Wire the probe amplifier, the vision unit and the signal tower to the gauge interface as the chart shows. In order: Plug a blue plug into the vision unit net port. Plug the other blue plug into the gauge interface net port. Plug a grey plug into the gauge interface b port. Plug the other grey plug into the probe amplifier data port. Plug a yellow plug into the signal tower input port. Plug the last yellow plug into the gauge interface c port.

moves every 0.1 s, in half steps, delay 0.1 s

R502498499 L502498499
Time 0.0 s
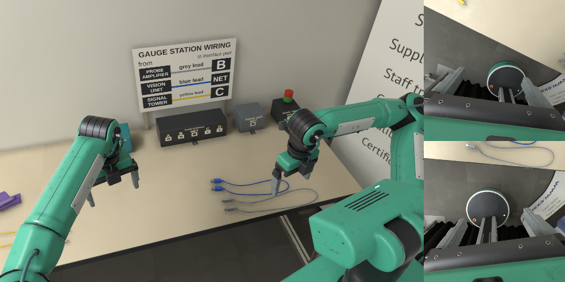C543 R564695417501600500585500552110e648654452 L442687400500600500585500553110e429646308

B503501498
B511502492
R500500500 B522504485
B532506478
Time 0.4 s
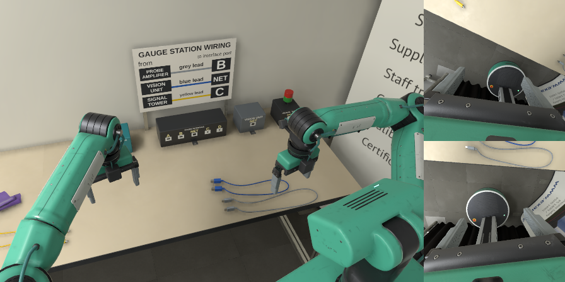C543 R563695420500600500587500550110e648654454 L441687406500600501586500551110e426646316

B541507472
B548508467
B551509464
L504496495 B553509463
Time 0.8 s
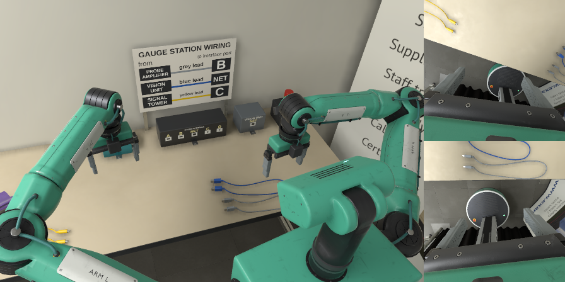C543 R560695438501600500591500542110e648654462 L437688436500600500591500542110e413646346

B552508463
B549508465
B543507470
B537506475
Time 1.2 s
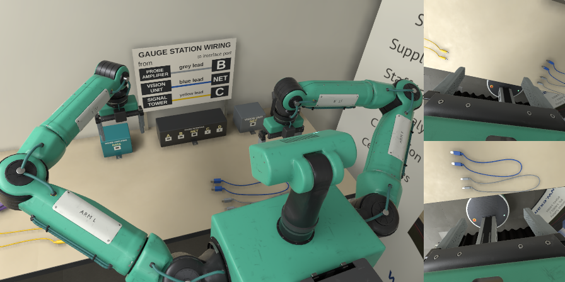C543 R559695456501600499595500532110e650654471 L437688467500600500595500532110e404646380

B527505481
B516503489
hold
hold
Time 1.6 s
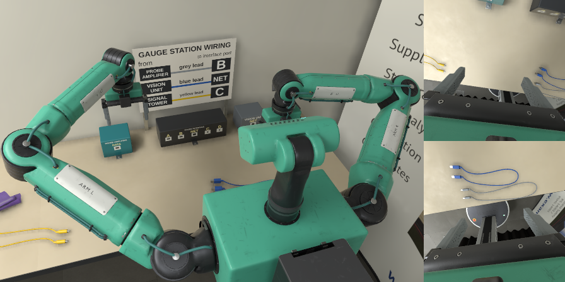C543 R560695463501600499596500528110e650654474 L437688478500600500596500529110e401646392

hold
hold
hold
R501502502
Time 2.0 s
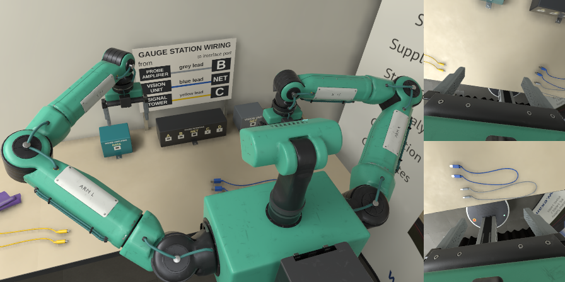C543 R560695462500600500596500528110e650654474 L438688478500600500596500529110e401646392

R503510496e498512501 L503508496e502512504
R502524495e498528501 L503522494e501528502
R501538497e498542501 L500538496e500542504
R500550500e499550503 L500550500e500548504
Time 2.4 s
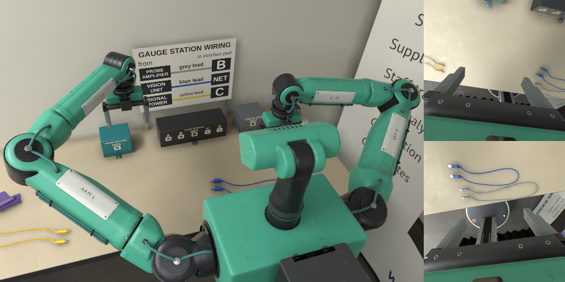C543 R560701462500600500596500528110e650659474 L438693477500600500596500529110e401652392

R502552499e499550503 L500552500e500548504
R501544497e499546503 L502544499e500544504
R503538496e498542501 L503536496e502540504
R503538496e498542501 L503536496e502542504
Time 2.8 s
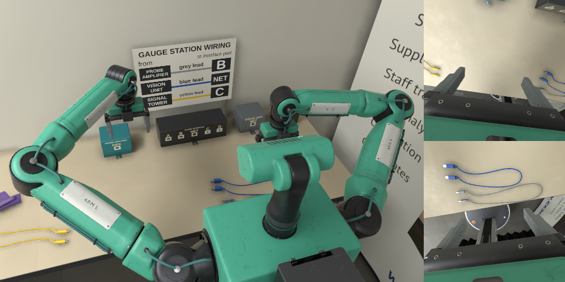C543 R560711462500600500596500528110e650669474 L438704477500600500596500529110e401661392

R501536497e498542501 L501536497e502542504
R500526500e497536499 L502528499e505536504
R502510499e497520499 L502510499e505520504
hold
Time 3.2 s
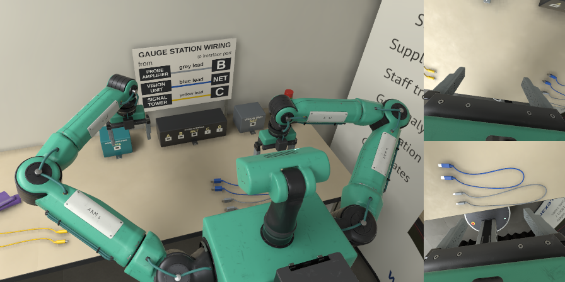C543 R560717462501600499596500528110e650676474 L438710477500600500596500529110e401668392

hold
hold
hold
L515510499499492498460
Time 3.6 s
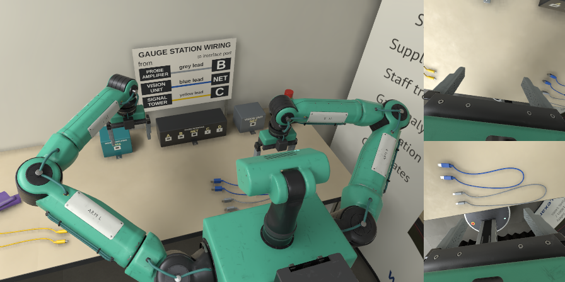C543 R560717462501600500596500528110e650676474 L438709477500600500596500529110e401668392

R501500497 L534520500498482496460
L559534500497472495460
L579546502496462493460
L592556502493454492468e523496542
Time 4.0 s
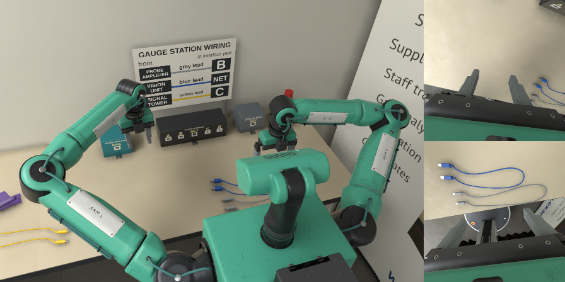C543 R560717462501600500596500528110e650676474 L449717478504600498588498548037e403669397

L598562503493450492500e527496545
L600562504495448491500e527502549
L602562503494446489500e528506551
L602562503494448489500e533506552
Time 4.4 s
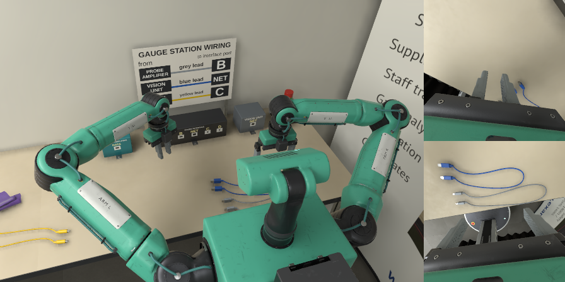C543 R560717462500600500596500528110e650676474 L471731479511599496562496578026e409668407

L600562504494448489500e536506553
L600562504494448489500e539508554
L600562504494448489500e544508556
L599560505494450489500
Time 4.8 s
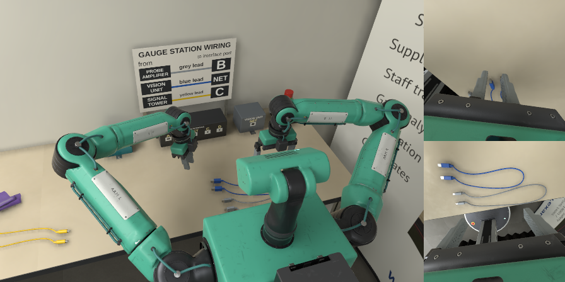C543 R560717462501600500596500528110e650676474 L493745480519598497527497596026e418669418

L591556507495452491500
L574546505496460493500
L556532501499472494500
L534518500500482496500
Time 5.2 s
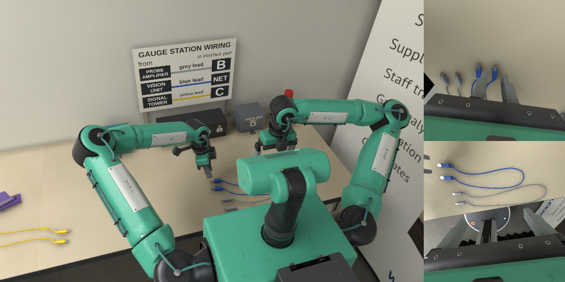C543 R560717462500600500596500528110e650676474 L510755482525597500498500600026e427671427

L518510499501490497500
L507504501
hold
hold
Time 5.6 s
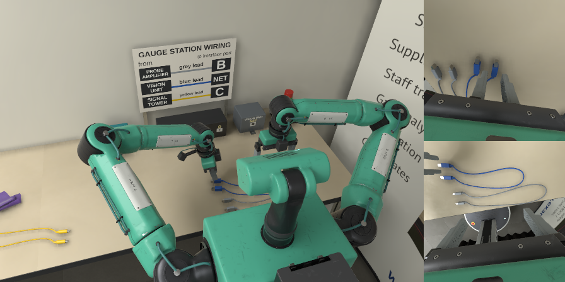C543 R560717462500600500596500528110e650676474 L512757482526597502493500600026e428671428

L499498498500500500500
L499500498
L498514496e506504506
L498526496500498500500
L499532498
R499498498 L499532498
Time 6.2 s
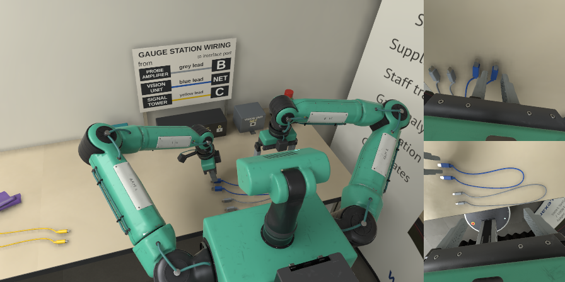C543 R560717462500600500596500528110e650676474 L512760482526597502493500600026e429671429

L499522498
L499512498
hold
L499500498
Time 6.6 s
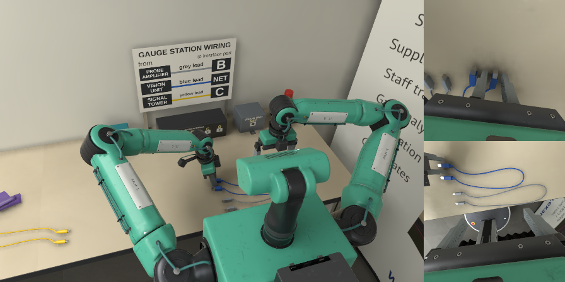C543 R560717462500600500596500528110e650676474 L512766482526597502492500600026e429674431

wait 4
L500498496
hold
L498498496
hold
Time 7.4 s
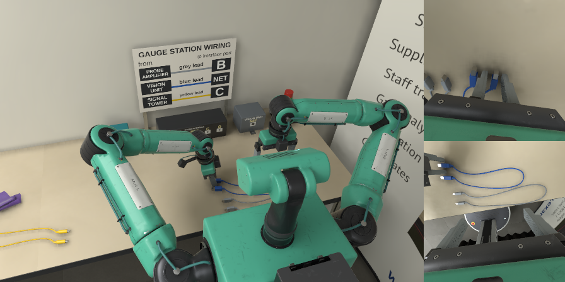C543 R560717462500600500596500528110e650676474 L512766482526597502492500600026e429674431

L499498498
R499498498500500500460 L499498498500500500474
R499498498500500500460
R501498497500500500460
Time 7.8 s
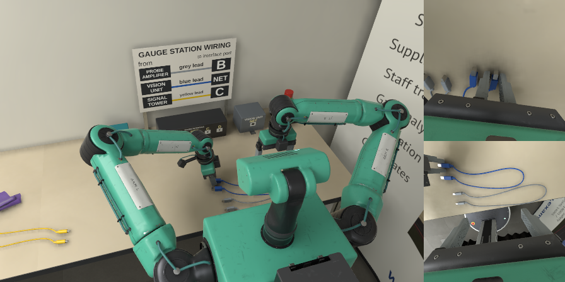C543 R560717462500600499596500528078e650676474 L512766482526597502492500600012e429674430

R500500496500500500460
R498500496500500500472
R499498498
R498498501501500502500
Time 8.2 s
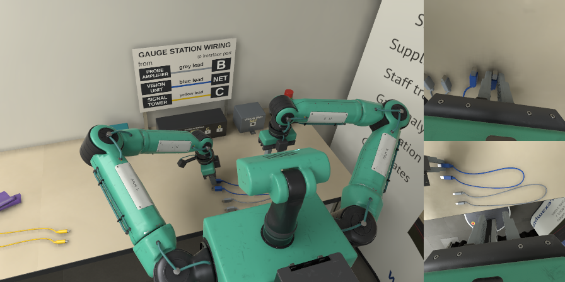C543 R560717462500600499596500528032e650676474 L512766482526597502492500600012e429674430

R489502513498498508500
R477506529496496518500 L501496497
R462512551492492532500 L502482499
R447516570489490542500e522560506 L500464500
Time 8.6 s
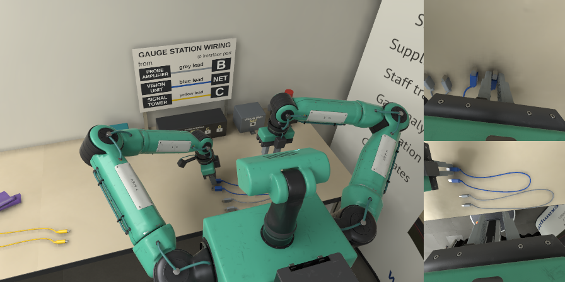C543 R555719469487599496594514531032e653683475 L512764482526597502492500600012e429673430

R440520583487488548500e520566507 L496444509502502499500
R434518588486488553500e512572509 L492432518505508497500
R433518589487488555500 L490442524513522495500
R434518591487488555500 L489462526522536490500
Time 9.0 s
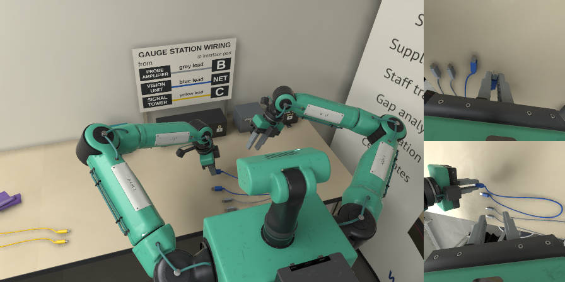C543 R541723488452586483578551536032e655697477 L511752486528596504500495600012e426671427

R433516589485488556500 L488472532526544488500
R432516583487488555500 L486478537526544490500e474534494
R427524563489490547500 L485478540526542490500e477534496
R425532539492494536500 L487478539526542490500e476542497
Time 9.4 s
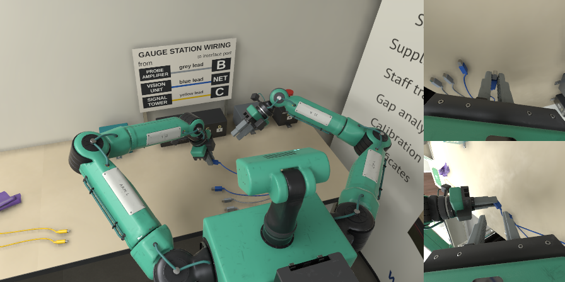C543 R527728506426560470550579535032e648715481 L508747494538592512531475592012e420677425

R431532511495496521500 L486480537527544487500e479548500
R442530491 L484480538527544487500
R463520486 L487478535526540490500
R481508490e487498505 L488480532523536492500
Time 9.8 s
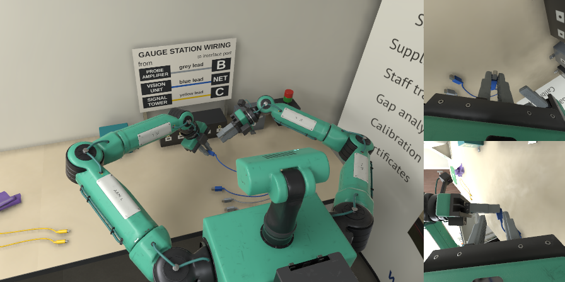C543 R515735507421552467542584534032e640722484 L505742503550585515555456571012e416687424

R494502494 L491484525519530492500
R498498496 L496490518513522495500
L497494511508512498500
L499496503504506498500
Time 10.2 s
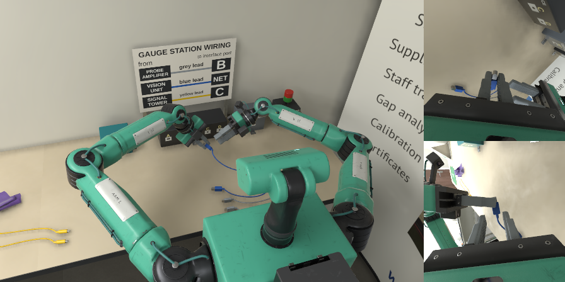C543 R514735507421552467542584534032e640721484 L503740507555582514564447555012e415692425

L500496500
hold
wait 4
R500496496
hold
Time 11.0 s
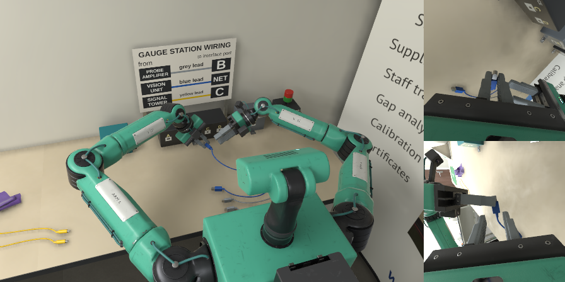C543 R514735507421552467542584534032e640721484 L503740508556582514564446554012e415693425

hold
R501498497
hold
R500500496
R493508492501500502500
R484518488
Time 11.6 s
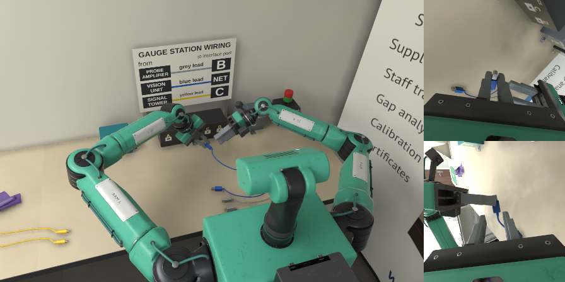C543 R513736506421552467541584534032e640721484 L503740508556582514564446554012e415693425

R478522485
R475520484503498501500
R475518484
R477514487
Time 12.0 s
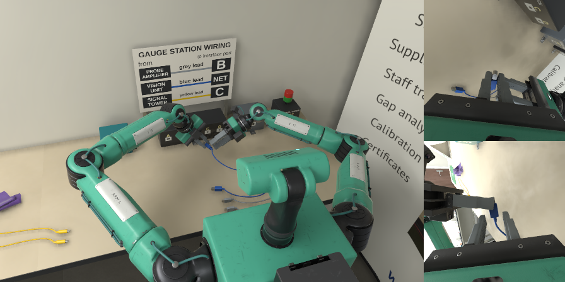C543 R508741503421552467540584536032e636724485 L503740508556582514564446554012e415693425

R484508491
R490504494
hold
hold
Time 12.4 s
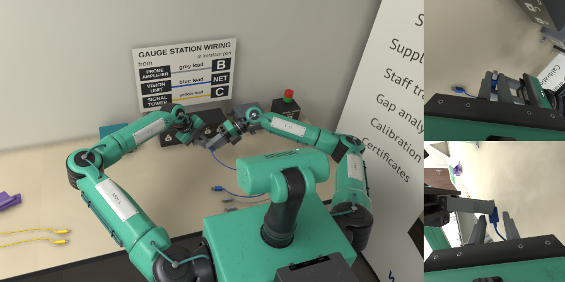C543 R506742502421552467540584536032e635725486 L503740508556582514564446554012e415693425

hold
R501498497500500500468
hold
hold
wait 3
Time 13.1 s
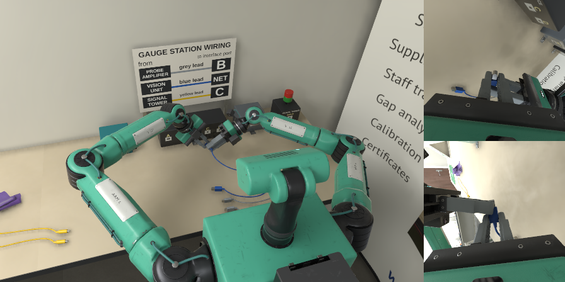C543 R506742502421552467540584536016e635725486 L503740508556582514564446554012e415693425

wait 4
L499498498500502500514
hold
R501498497500500500500
hold
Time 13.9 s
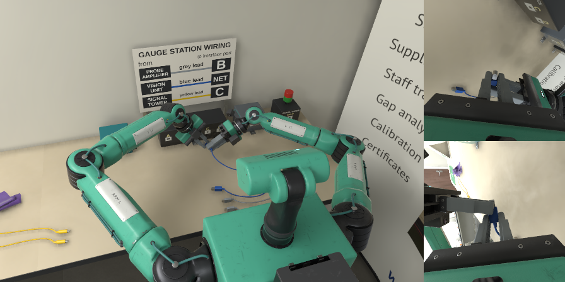C543 R505742502421552468541584535016e635725486 L503740508556582514565446554012e415693426

hold
L501498497
L496492497
L485478497
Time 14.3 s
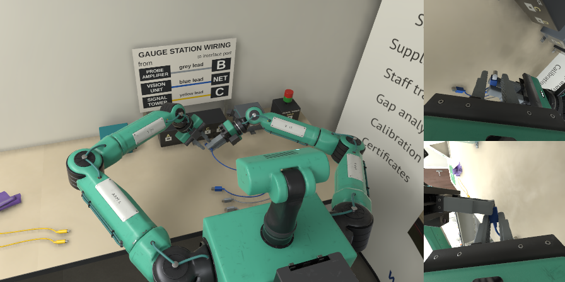C543 R506742502421552467541584535016e635725486 L503740508556582514565446554026e415693425

R505500502503502496500 L471468493501498502500
R514502508506504490500 L457462485501498506500
R524504519511508478500 L445468471499498519500
R538508532517514465500 L438484454497494536500e490444469
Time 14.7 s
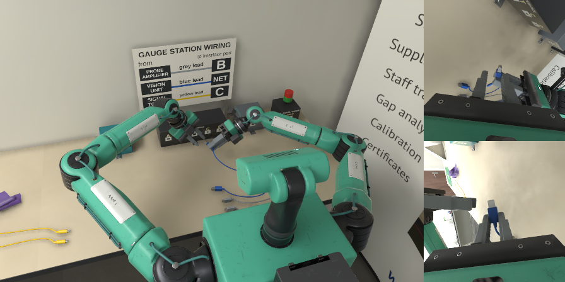C543 R508743504425560472549579537016e636721486 L494733505551585514567451555026e412688420

R550508541523518458500 L437496443495492546500e496432468
R558508543525520454500 L436500437496492550500e502434470
R560508547527520453500 L435502435495494549500
R560506547526520452500 L437502439494494547500
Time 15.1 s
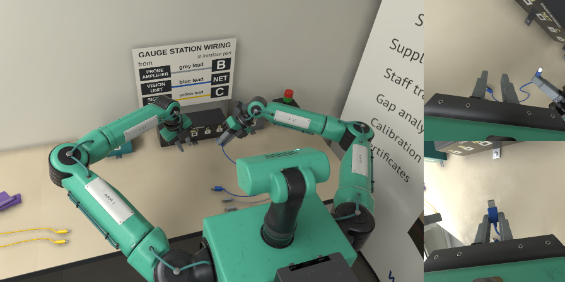C543 R521745514446584495576551540016e637705486 L480733492517597514577478560026e410674412

R560506547526522452500e476434502 L446502447495494541500
R558508548528522451500e473440501 L460500460497494531500
R555510550525518454500e465454503 L474498473497496520500
R551516556520516462500e466472505 L486498483498498513500
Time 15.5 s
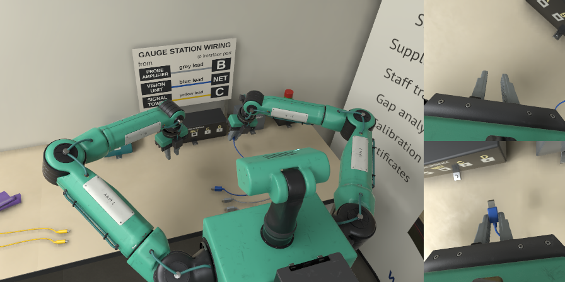C543 R532747524476596516592518534016e634695486 L471733484495599512577496564026e411669409

R540524560513512474500e472490506 L494500489
R526528556507504487500 L498500496499500503500
R516524541
R508516523 L502498499
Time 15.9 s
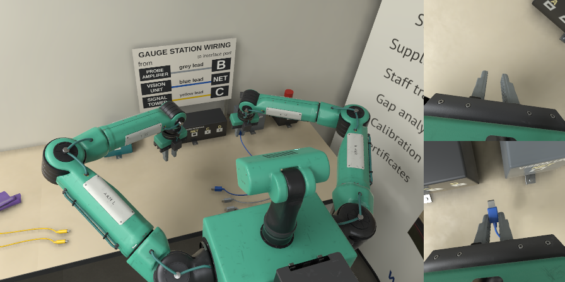C543 R540753538493597524596500529016e629692487 L469733482491599511577500564026e411667408

R503506510
hold
hold
hold
R514500504
